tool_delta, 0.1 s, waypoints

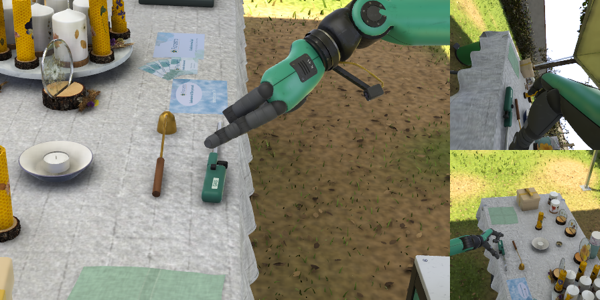R 34 522 997, -71 70 7, -35 -26 -90, 85, tips 21 -14 152, 21 129 152, 8 55 93. Camera 592, 2 49 87, 100 -5 0

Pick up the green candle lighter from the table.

R507510505495476498501t500500500m500499500
